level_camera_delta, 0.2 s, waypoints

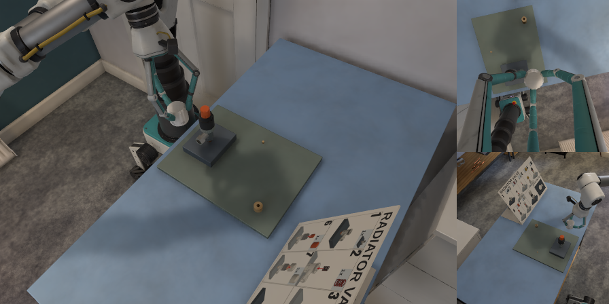R -144 565 539, 16 96 -22, -97 11 -21, 38, tips 0 -23 198, 22 14 199, -23 14 199. Base. Camera 779, -4 81 59, 100 5 0

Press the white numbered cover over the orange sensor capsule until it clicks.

R532494549503489499485t500524492i467478485m534480486 B500500500
